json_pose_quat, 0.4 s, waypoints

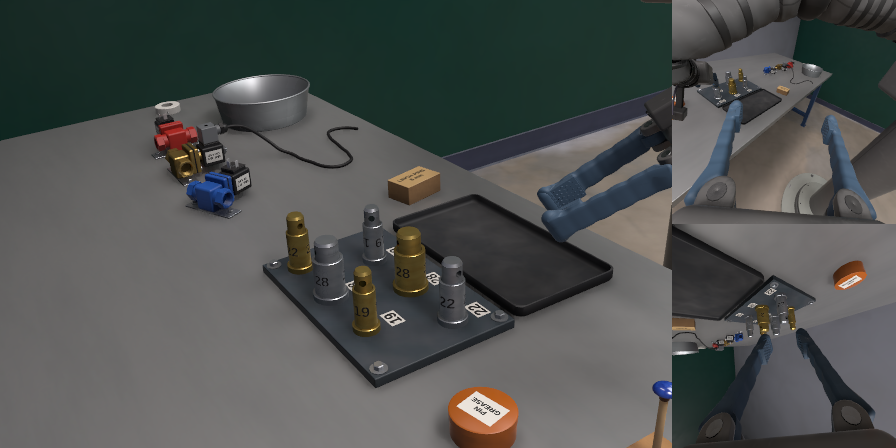R 683 -117 148, 29 -77 -57, 94 35 0, 39. L 412 108 243, 2 -97 -24, -100 -3 1, 124. Camera 1342 37 481, -75 -48 -45, -50 86 -8
{"right": {"position": [0.683, -0.117, 0.148], "rotation": [0.382, 0.506, 0.727, -0.265], "gripper": 0.039}, "left": {"position": [0.412, 0.108, 0.243], "rotation": [0.433, 0.564, -0.547, 0.442], "gripper": 0.124}}

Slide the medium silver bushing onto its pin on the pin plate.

{"right": {"position": [0.681, -0.112, 0.153], "rotation": [0.381, 0.506, 0.726, -0.267]}}
